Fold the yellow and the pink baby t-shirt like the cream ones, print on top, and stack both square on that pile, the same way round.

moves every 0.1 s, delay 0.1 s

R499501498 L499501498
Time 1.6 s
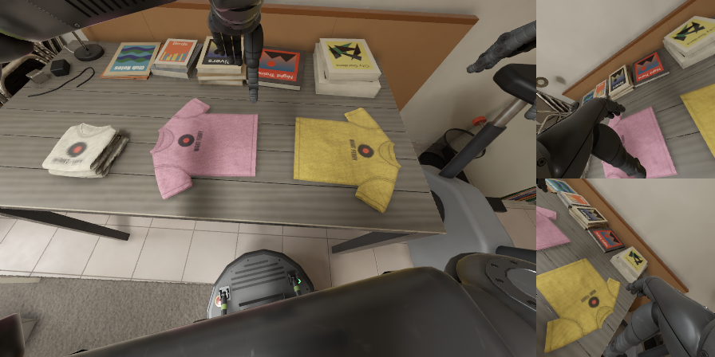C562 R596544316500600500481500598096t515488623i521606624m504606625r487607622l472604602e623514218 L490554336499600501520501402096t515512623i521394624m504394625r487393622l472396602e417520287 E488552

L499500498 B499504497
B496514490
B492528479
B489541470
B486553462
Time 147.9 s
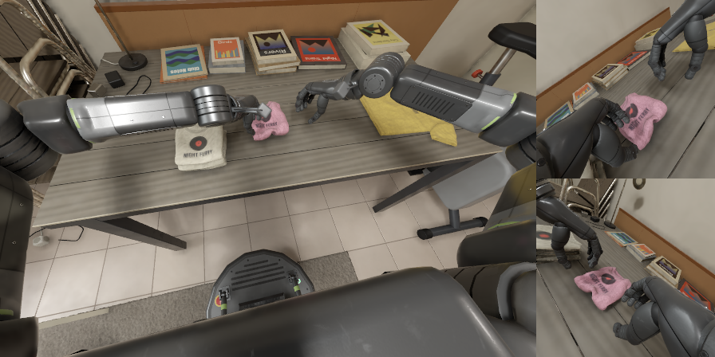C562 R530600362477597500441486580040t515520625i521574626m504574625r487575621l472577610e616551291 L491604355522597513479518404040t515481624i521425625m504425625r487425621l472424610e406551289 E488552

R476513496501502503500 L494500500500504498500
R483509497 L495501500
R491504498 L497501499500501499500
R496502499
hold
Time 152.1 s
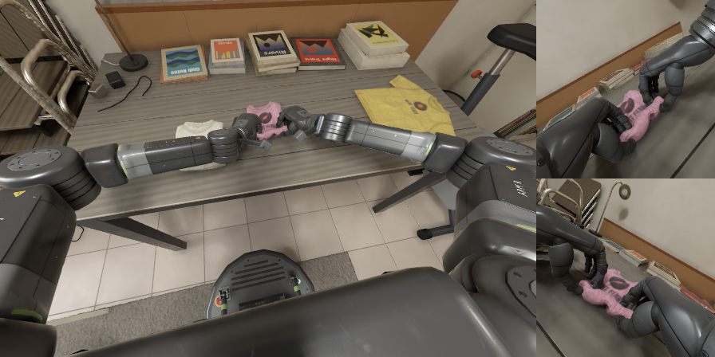C561 R515621368463590524457460581011t515533625i521557626m504561626r487561621l472563609e608572295 L494621361526590536487540409016t515470624i521441626m504438625r487438621l472439610e408573287 E488552

R498503501504500502500t500505500i500492499m500494500r500495500l500495500 L499503502505500499500t500496500i500505500m500504500r500504500l500506500
R498504501504500502500t500506499i500492498m500494499r500495500l500495500 L500504502504500499500t500496500i500504500m500504500r500504500l500506500
R498505501504500502500t500502499i500492498m500493499r500495500l500495500 L500504502504500499500t500496500i500505500m500504500r500504500l501506500
Ri499496499m500493499r500495500l500495500 Lt500496500i500506499m500505500r500504500l501506499
R499505501m500493499r500494500l501495500 L499503501502500500500t500495500i500507499m500505500r500504500
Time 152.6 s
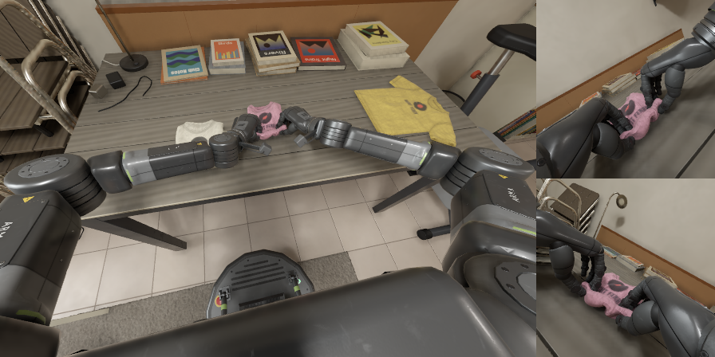C561 R515621369460587530458454578007t516533625i522553627m504556626r487554622l472556609e608576294 L494621362527587542488546412007t515466624i521445626m504443625r487443621l472447610e408577286 E488552

R499505501501500500500t499504499i499495498m500498498r500494500l501494500 Lt499500500i499508498m500506500r500505500l500503500
Rt501518495i499488496m500495497 Li499503499m500506500r500505500
Rt502531487i498481492m500492495 L499504500t499500499m500507499r500505500
Rt504539481i497476489m501489494 Lt499496499i500504498m500504498r500505500
R499505499 Lt501483495i499511496m501505496
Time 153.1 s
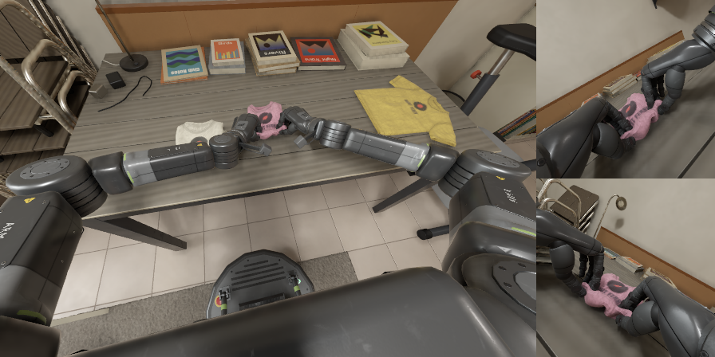C561 R514621369460586531458452577004t516534625i522551626m504554626r487549622l473549609e608577293 L494621363527586543487547413006t516467625i521446626m503447627r487451622l472451610e408577285 E488552

Rt504539481i497477489m501488494 Lt502470489i498518493m501509495
Lt504462482i497523490m501512494
Li497523489
Lt504463481i496524488m502513493
hold
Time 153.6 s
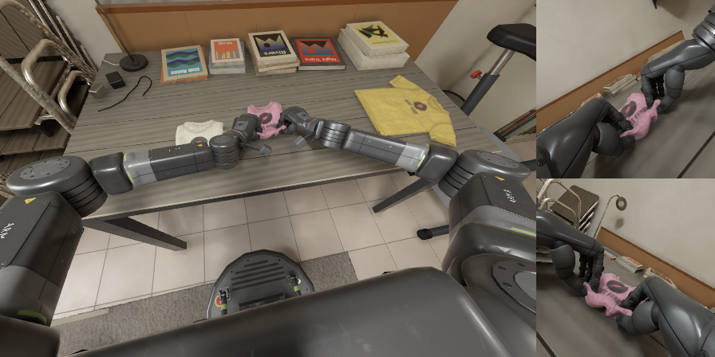C561 R514621369460586531458452577004t516535625i521553626m503554626r487549622l473549609e608577293 L494621362527586543487547413002t516464625i522447627m503447626r487453621l472451610e408577285 E488552

R500502500 L499501500
R500498499 L498497500500500500500e498493503
R501493500501500500500 L498492501501500500500e497490503
R501486500502500501500 L496486503502500499500t503466484i497523490m500512494e496488502
R502480500503500502500t504535483i498477489m501489495 L496480503503500499500t502474489i497519492m500510495e495487502
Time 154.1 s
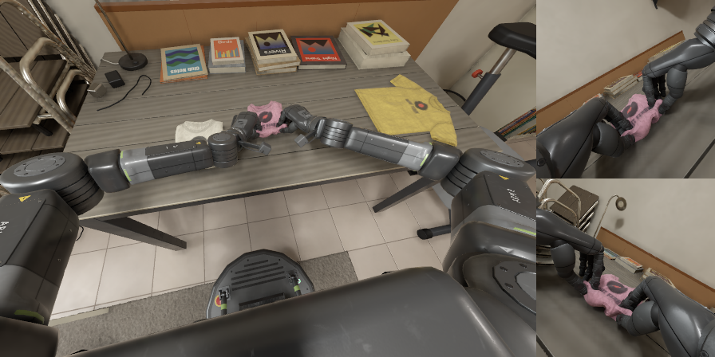C562 R515618369459586532458451577004t516535625i521553626m503554626r487549622l473549609e609576292 L493618363527586544488548413002t516463624i522446627m505448626r487453621l472451610e407575285 E488552

R501477500503500502500t502528489i498481492m501491496 L496476503504500499500t501482494i498515495m499507497
R500476501503500502500t501520493i499485494m501493497 L497476504504500500500
R499474504503500502500 L497475505504500500500m500507497
R500475505504500502500 L497476505504500499500t501480493
R500476505504500502500e502487503 L497476505504500499500i498515494e497486502
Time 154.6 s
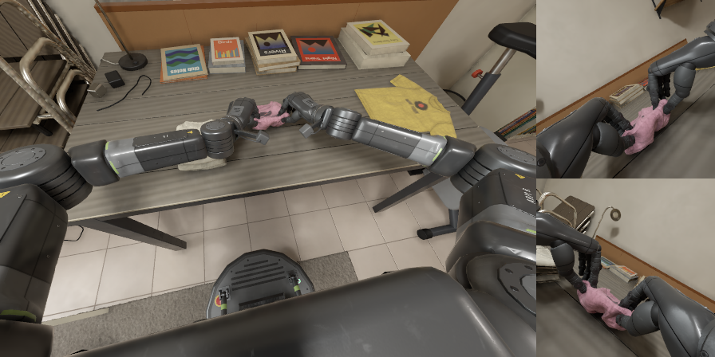C562 R515605371457582537460446574004t516534625i523553626m504554626r487548622l473549609e611572292 L492606365528582550488554417002t516464625i522447627m504449626r487453621l472451610e405570286 E488552

R499476505504500502500 L497476505504500499500e497485502
R498476505504500502500 L497475504504500500500e497485502
R498476504503500502500 L496476503504500499500e496487501
R497476503503500502500 L495476503504500499500e496486501
R496476502504500502500 L494476503504500499500
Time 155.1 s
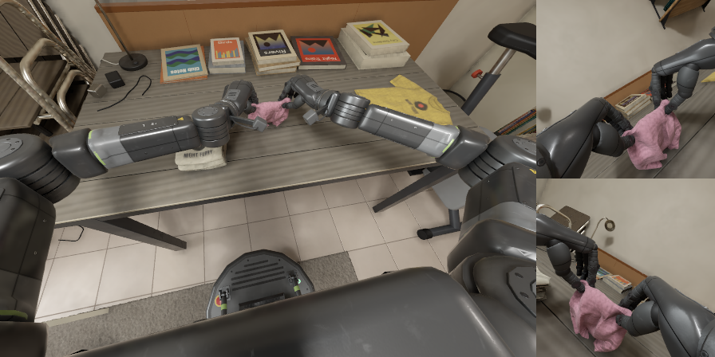C562 R515593374454578541462440571004t516534625i523553626m504554626r487548622l473549609e612567293 L490593368529578555489560420002t516464625i521447627m504449626r487453621l472451610e403564286 E488552

R495475502504500501500 L493475503504500500500
R493476502503500501500 L493476502504500500500
R492476502503500502500 L492476502504500499500
R491478501503500502500 L491478501503500499500e494486498
R491479500503500501500 L491479501503500499500e494485498
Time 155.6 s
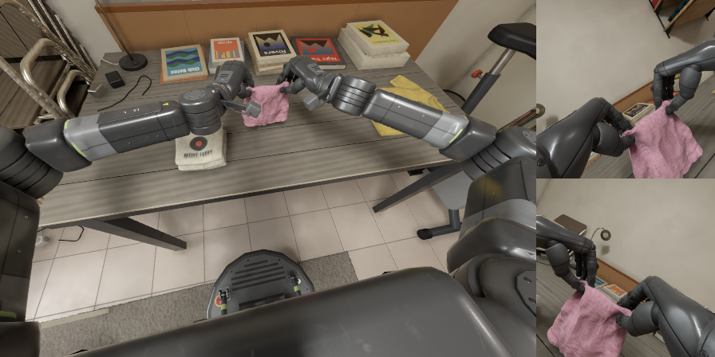C562 R512582375452575545464436568004t516534625i523553626m503554626r487548622l473549609e611565295 L487582370529575559490564424002t516464625i521446627m504449626r487453621l472451610e401561286 E488552

R492482500503500501500 L492482500503500500500
R494487499 L494487500
R496492499501500501500 L497492499501500500500
R497496499 L498496499
hold
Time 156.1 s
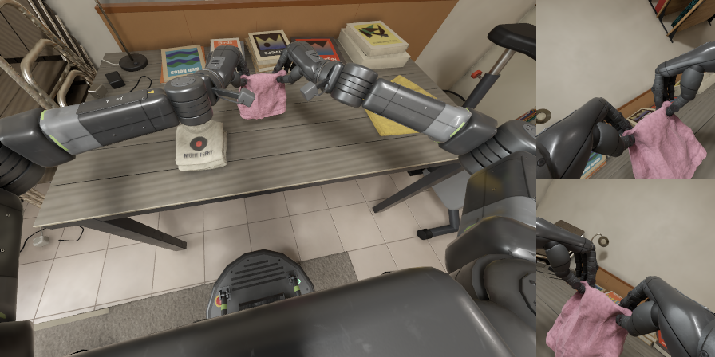C561 R509575376451573548465433566004t516534625i523553626m503554626r487548622l473549609e609563297 L485575371530573562490567426002t516464625i521446627m504449626r487453621l472451610e398556285 E488552

hold
hold
hold
hold
hold
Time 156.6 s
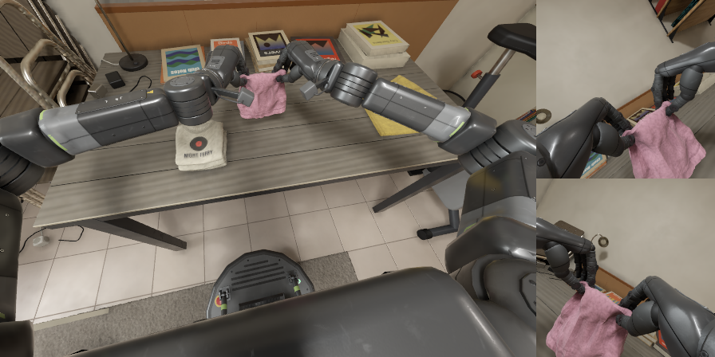C561 R509575376451573548465433566004t516534625i523553626m503554626r487548622l473549609e609563297 L485575371530573562490567426002t516464625i521446627m504449626r487453621l472451610e398556284 E488552

hold
hold
hold
hold
hold
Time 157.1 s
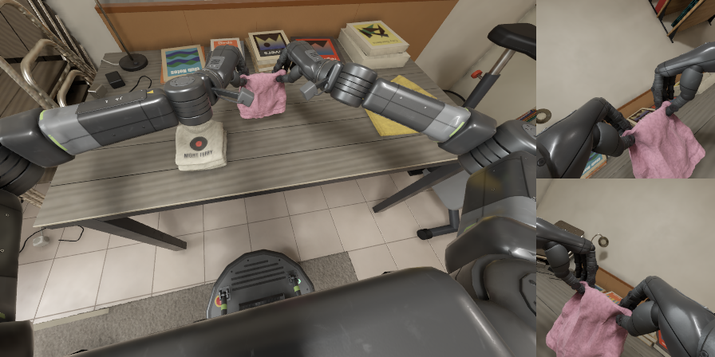C561 R509575376451573548465433566004t516534625i523553626m503554626r487548622l473549609e609563297 L485575371530573562490567426002t516464625i521446627m504449626r487453621l472451610e398556284 E488552

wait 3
R495499498 L495499499
R491497498 L491497498
R484494497 L484494498
R480492497 L480493497
R476491496 L475492498e484489489
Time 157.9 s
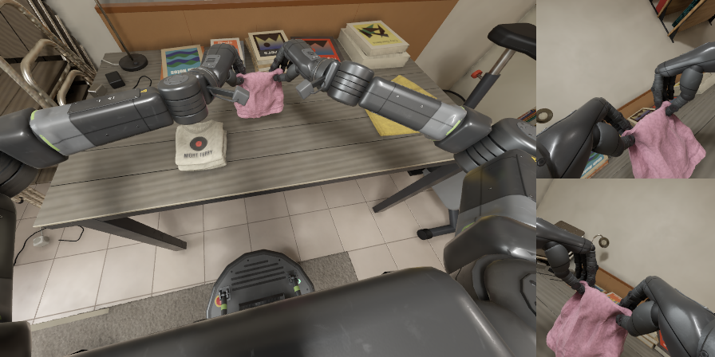C561 R505573375451573548465433566004t516534625i523553626m503554626r487548622l473549609e606563300 L481573370529573562490567426002t516464625i521446627m504449626r487453621l472451610e394555282 E488552

R474491496e482496516 L474491497e483487487
R473492496e480496516 L473491497e483488486
R472492497e479496515 L473493497e483490485
R473495497 L472495497e485492485
R473496497 L472496497e484492484
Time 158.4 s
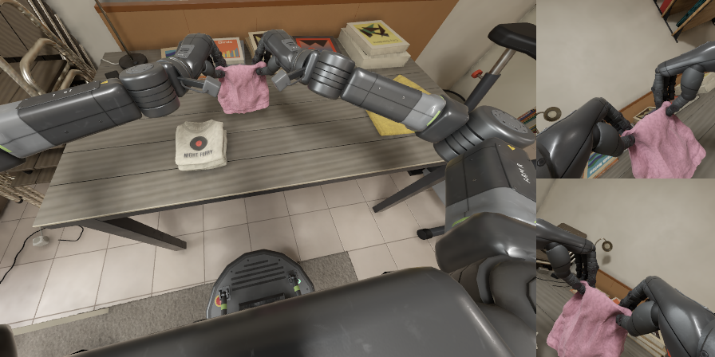C562 R492569374451573547465433566004t516534625i523553626m503554626r487548622l473549609e596563307 L468569370530573562490567426002t516464625i521446627m504449626r487453621l472451610e386551275 E488552

R472498497 L472498497e485493484
R471499497 L471500498e486494484
R470500497 L470500498e486495483
R468501497 L468500498e486495482
R467501498 L467501498e486494481
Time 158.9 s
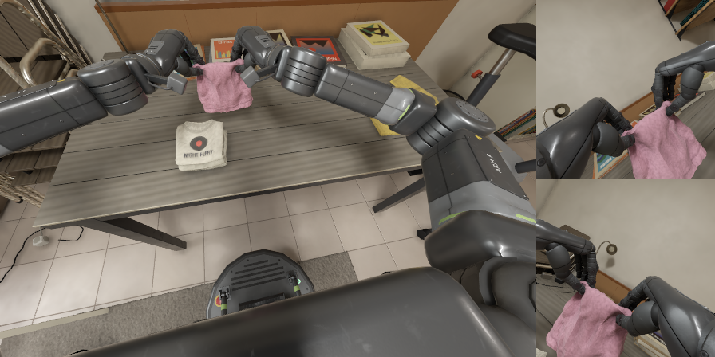C562 R478567373451573548465433566004t516534625i523553626m503554626r487548622l473549609e584564313 L453568369530573562490567426002t516464625i521446627m504449626r487453621l472451610e378549266 E488552

R467500498 L467500498e488493482
R468500498 L468501498e489493483
R470500497 L470500498e491493485
R474501498 L473501498e492493486
R478500498501500500500 L477501497e493493487
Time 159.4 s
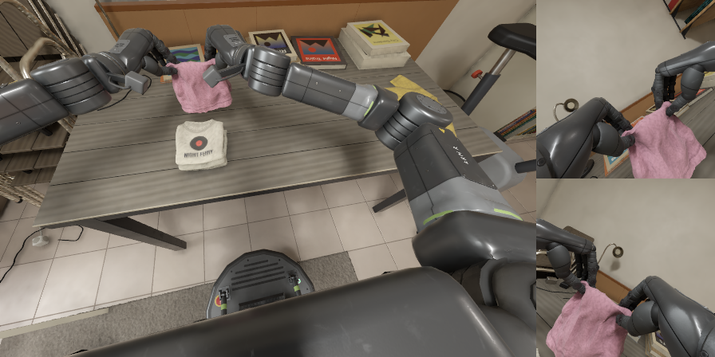C562 R462568373451573548465433566004t516534625i523553626m503554626r487548622l473549609e570565317 L437568368530573562490567426002t516464625i521446627m504449626r487453621l472451610e373547257 E488552

R483503497 L483503497e496496492
R488507496 L489507496e497500494
R494516493 L495516494e497508494
R498523490 L498523490e496515492
R501521484 L501521484e495514489
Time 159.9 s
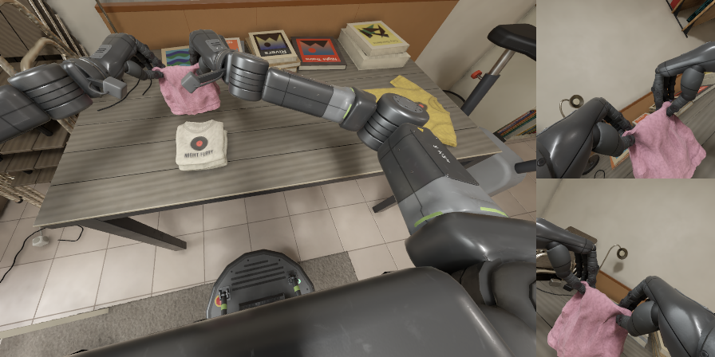C561 R455572371451573548465433565004t516534625i523553626m503554626r487548622l473549609e564569318 L430572367530573562490567426002t516464625i521446627m504449626r487453621l472451610e371551253 E488552

R504514479499500500500 L504515479499500500500
R506509474498500499500 L506509474
R507508471498500499500 L507508471498500501500
R507510471498500499500 L507510471498500501500
R506511473498500499500e505503498 L507512473497500500500t501479492i498516494m501507497
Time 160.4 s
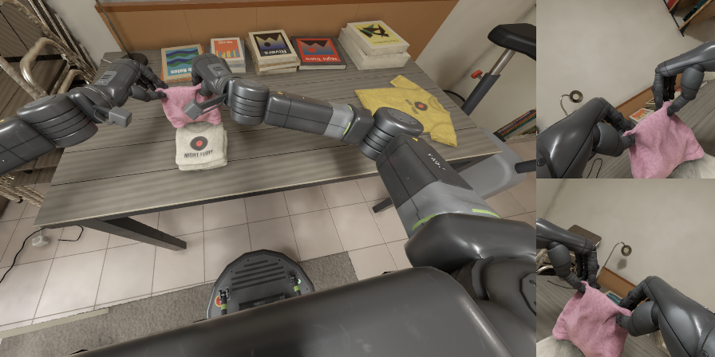C562 R456578360452574546464435567004t516534625i523553626m503554626r487548622l473549609e567575316 L432578355529574560490565425002t516464625i521446627m504449626r487453621l472451610e367554245 E488552

R505514476498500499500e504503498 L506514476t501481493i498515494
R505515476498500499500 L505515476498500500500
R505518477498500499500 L505518477498500501500
R505518478498500499500 L505518478498500501500
R505519480498500499500 L505519480498500500500
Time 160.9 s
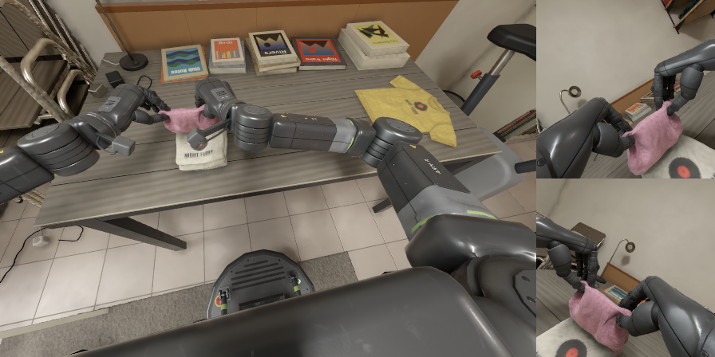C561 R458585348453577544463438569004t516534625i523553626m503554626r487548622l473549609e569580314 L434585343529576558490562423002t515465625i519447626m504450626r487453621l472451610e365557238 E488552

R504520480498500499500 L505520480498501500500
R504521482498500499500e502508496 L504521482498500500500
R504522482498500499500e502508496 L504522483498500501500
R504523484498500499500e502509496 L505524484497500501500
R504524485498500499500 L504524485
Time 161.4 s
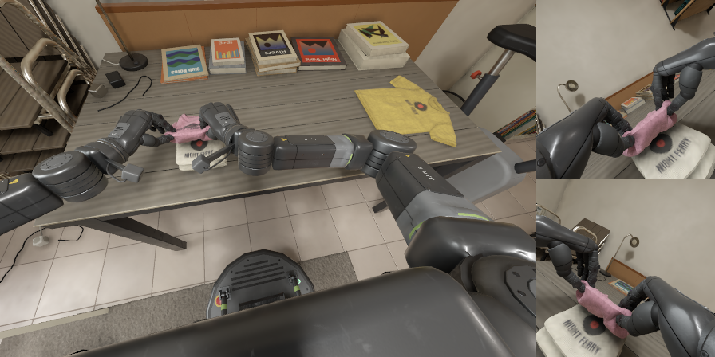C561 R460596339454579541462441571004t516534625i523553626m504554626r487548622l473549609e570586311 L436596334528579555489560420002t515465625i519447626m504450626r487453621l472451610e365561233 E488552

R503523488498500499500 L503523487497500500500e500503496
R503521489498499499500 L502521489e500501497
R502517492 L502517492498500500500
R502513495499500499500 L502514494
R501508497 L501508497
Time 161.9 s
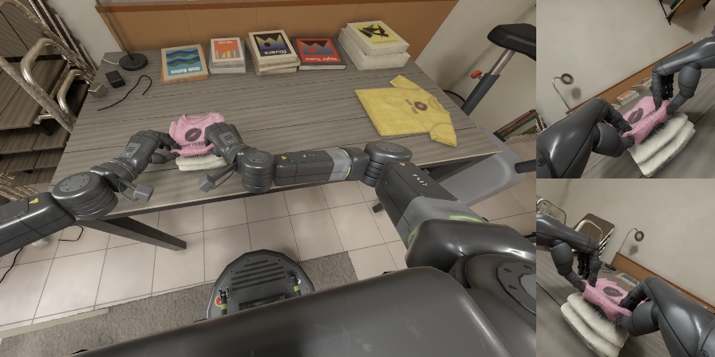C561 R461605334455581539461444573004t516534625i523553626m504554626r487548622l473549609e571590308 L437605329528581552489556418002t515465625i519447626m504450626r487453621l472451610e365563231 E488552

L501504499
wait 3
R501500499
hold
L502500500
hold
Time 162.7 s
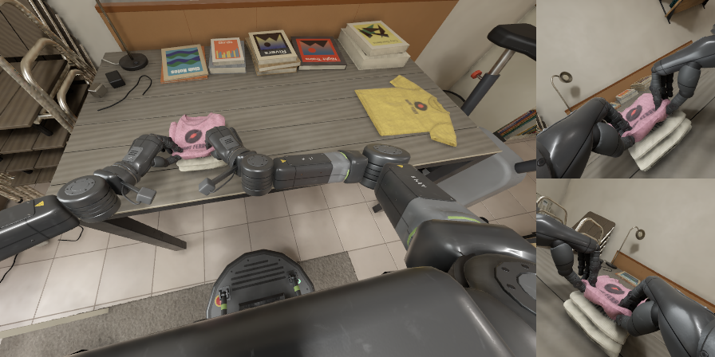C561 R461607333456581538461444573004t516534625i523553626m504554626r487548622l473549609e571591308 L437607329528581552489556418002t515465625i519447626m504450626r487453621l472451610e365564231 E488552

hold
hold
L501501499
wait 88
R502501499499500500500 L502501499499500501500
R504502499498500499500 L503502499498500501500
R505502500498500499500 L504503499497500500500
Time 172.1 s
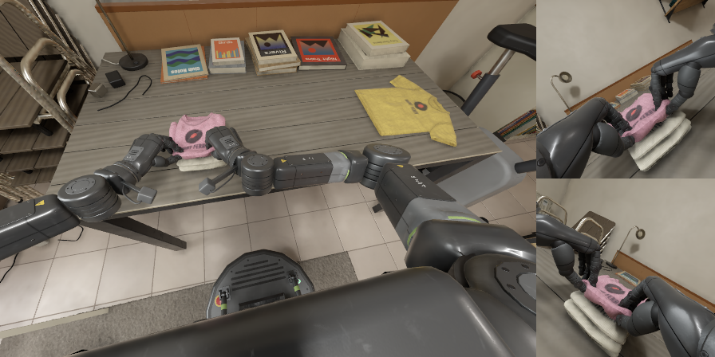C561 R461607333457582537461445574004t516534625i523553626m504554626r487548622l473549609e571590308 L437607329528582551489555417002t515465625i519447626m504450626r487453621l472451610e365564232 E488552

R505502500498500499500 L504503499497500500500
hold
R502501499
hold
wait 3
R503502500
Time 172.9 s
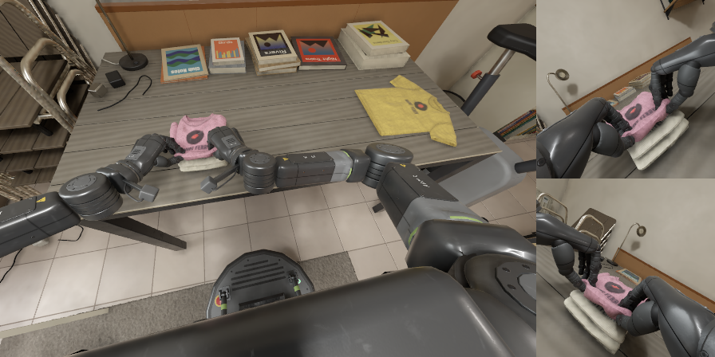C561 R462607333457583536460447575004t516534625i523553626m504554626r487548622l473549609e572590308 L438607328528583548489553416002t515465625i519447626m504450626r487453621l472451610e365563233 E488552

hold
hold
hold
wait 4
R501500499499500500500
R501500499498500499500t500515495i497491497m501497498r500503500l499504501 L501500499498500501500t501485495i501509497m500501498r500496501l499496500
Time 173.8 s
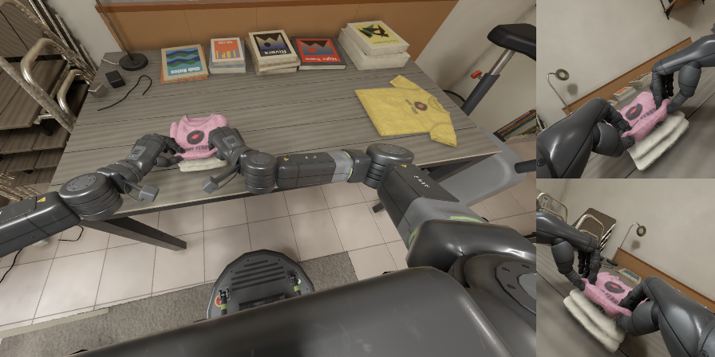C561 R463608333457583535460448575004t516534625i523553626m504554626r487548622l473549609e572590307 L438607328528583548489553416002t515465625i519447626m504450626r487453621l472451610e365563233 E488552

R502499499497500498500t499502498i499505499m500508499r500513501l498514501 L501500498496500501500t500499498i502495500m499489500r499486501l498489501
R502499498495500497500t499490499i499515500m500512499r500524501l499521501 L501499498494500501500t500511499i502484499m500483500r498475502l499476501
R502499498494500497500t499487500i499517500m500515500r500516499l500521499 L500500497493500501500t500514500i500483500m500481500r500482500l500482500
R502500497493500496500t500486500i499517498m500512500r501507498l501512499 L501499496492500501500t500514500i500483498r502492499
R503500497493500496500t500494500i499507499m500507500r501504499l501505499e497487508 L501500496492500501500t500506500i500493499m500494499r502496498l502494499
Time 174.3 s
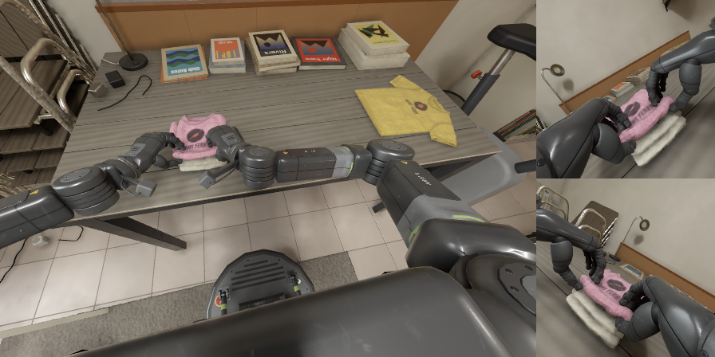C561 R464607332462588528458456579032t515523624i521570626m504570626r487568622l472573610e571587309 L438607327526588540488544411032t515477624i521430626m504429626r487431622l471430610e365559235 E488552

R503499496493500497500i500502499m500502500 L501499496492500501500i500498499l501496499
R502499496493500497500t500501500r500504500 L500499496493500501500r500497500
R502500496494500496500 L501500495493500501500i500501500
R502499495494500496500 L501500495493500501500
R503499494494500497500 L502500493492500501500
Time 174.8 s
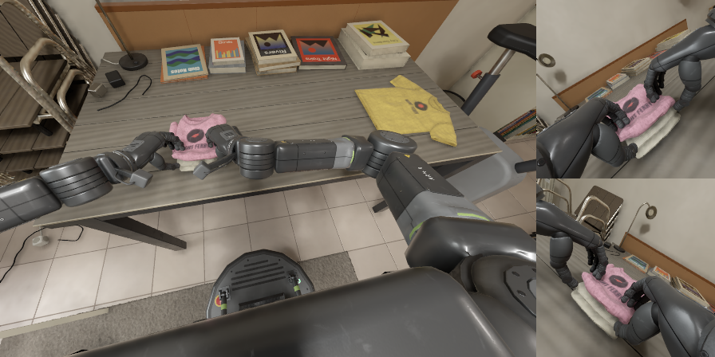C561 R465607330468593518455468584036t515522624i521572625m504572626r488573622l472574609e570583312 L438607325525593528487532406036t515479624i521428625m504428625r488428622l472426609e365555237 E488552

R503499492494500497500 L502499492493500501500
R504499491495500497500 L502498491494500501500
R504497491495500497500 L501497492495500501500
R504494492496500498500 L501494492495500501500
R503489494496500498500 L501489493495500501500
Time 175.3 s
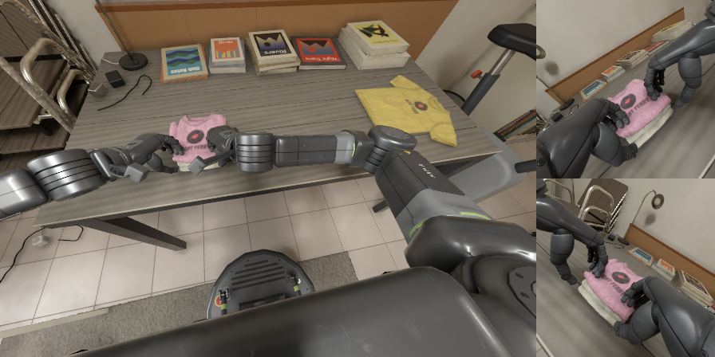C562 R466605326472596509454478586036t515522624i521572625m504572626r488573621l472574609e568581313 L438605321524595518487521403036t515479624i521428625m504428625r488428622l472426609e365551237 E488552

R502485495496500498500 L501485494496500501500
R502489497 L501489496
Re499491504 L502496498499501500500
hold
hold
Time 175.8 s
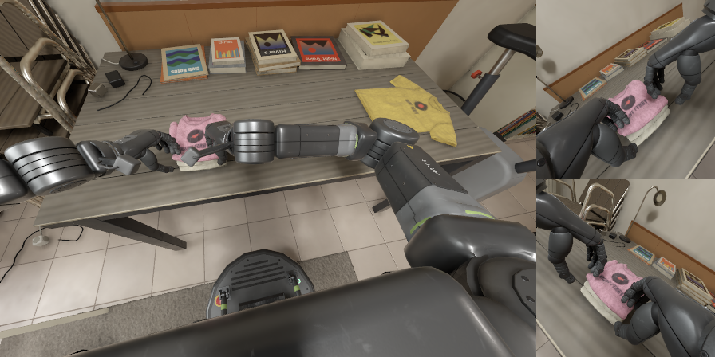C562 R467601324474596506454482587036t515522624i521572625m504572626r488573621l472574609e567578315 L438601319523596514486517402036t515479624i521428625m504428625r488428622l472426609e365549236 E488552

L501500500
Le500495500
hold
hold
L501502499
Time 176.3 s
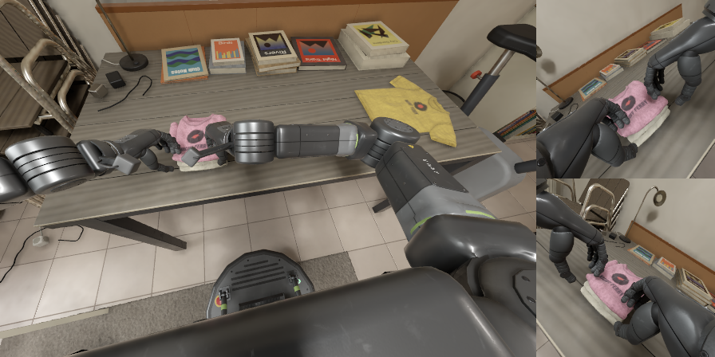C561 R466601325474596506454482587036t515522624i521572625m504572626r488573621l472574609e568578315 L438601319523596514486518403036t515479624i521428625m504428625r488428622l472426609e365548237 E488552

hold
R501499500 L500500499
R503496502499500500500 L498496501499499501500
R506491504498500499500 L494491502498499501500
R511486508497500498500 L489486505497500501500
R514483511496500498500 L485483506496500500500
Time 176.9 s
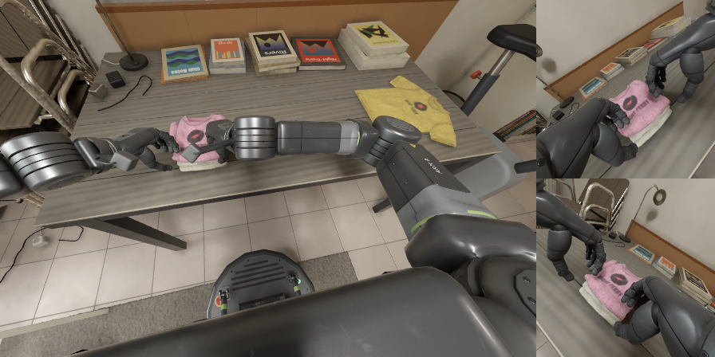C561 R468599326475597504454484587036t515522624i521572625m504572626r488573621l472574609e569575315 L436599320522597512487515402036t515479624i521428625m504428625r488428622l472426609e365547236 E488552

R518482515496500498500 L481482508495500500500
R520484517495500498500 L479484509495500501500
R522488519495500497500 L478488510495500501500
R523491520495500497500 L477491511495500501500
R522494519496500498500 L478494511495500501500
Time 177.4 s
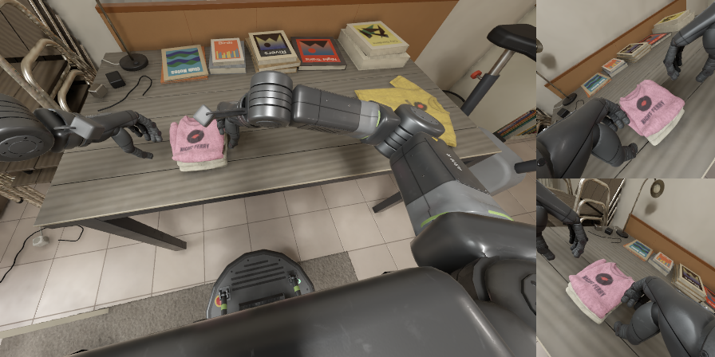C561 R477591334479598496453494588035t515522624i521572625m504572626r488573621l472574609e576569315 L426591324522598504487507401036t515479624i521428625m504428625r488428622l472426609e364543235 E488552

R521496518496500498500 L481495511495500501500
R517498515497500498500 L485498508496500501500
R513499511498500499500 L489499506e501494503
R508500505 L494500503499500500500
hold
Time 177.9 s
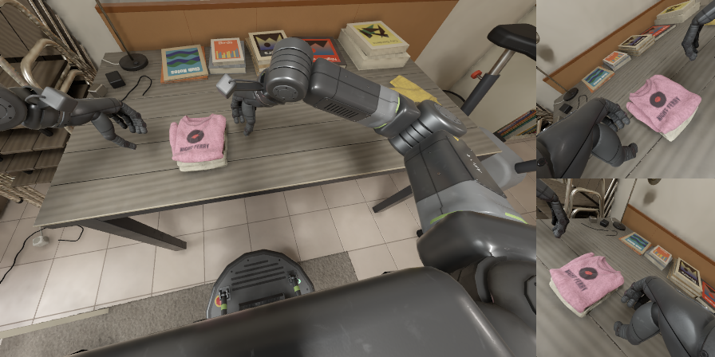C561 R485589341482598490453500588035t515522624i521572625m504572626r488573621l472574609e582567314 L417589328521598498486501401036t515479624i521428625m504428625r488428622l472426609e365541237 E488552

R501501499500500500500
L501501499
hold
hold
R500502503500501501500 L500503503500498500500
R499504507499503501500 L499506507500496499500
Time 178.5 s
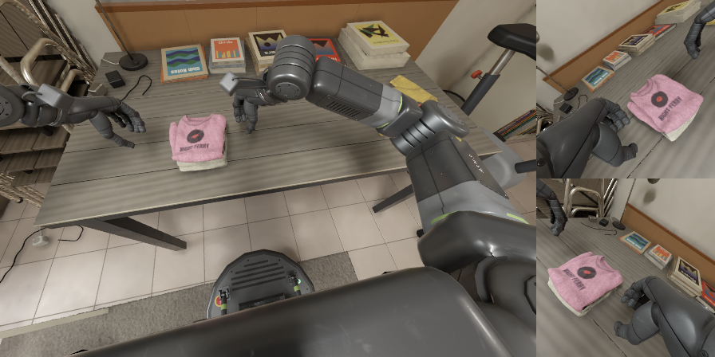C561 R486590341481598490453500588035t515522624i521572625m504572626r488573621l472574609e582567314 L417590329521598497487500401036t515479624i521428625m504428625r488428622l472426609e365541237 E488552

R497508512499506502500 L499509512500494498500
R496510515499508503500e495501502 L499511516500493497500
R495513518499509504500 L499514519500492496500
R493514519499509504500 L499516520500491496500
R492516518498509504500 L500517520500491496500
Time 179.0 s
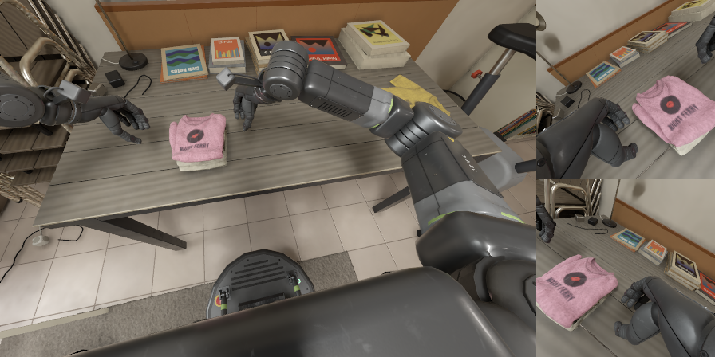C562 R483594349475596491465500594035t515522624i521572625m504572626r488573621l472574609e579570314 L416595337527596500499500400036t515479624i521428625m504428625r488428622l472426609e367543243 E488552

R491516517499508504500 L501517519500491496500
R492517516499508504500 L502518517501492496500
R491517514500508503500 L503518516501492497500
R491517513500507503500 L504517514501493498500
R490515511500506503500 L505516512501494498500e506501513
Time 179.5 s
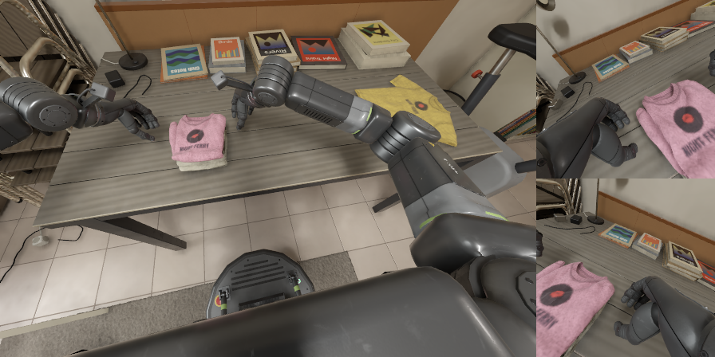C562 R478602357469595493478500598035t515522624i521572625m504572626r488573621l472574609e573575314 L417604346532595504513500401036t515479624i521428625m504428625r488428622l472426609e369546250 E488552

R493514508500504502500 L505513509501496499500
R495509505500503501500 L504509506500497499500
R498506502 L503506503
hold
hold
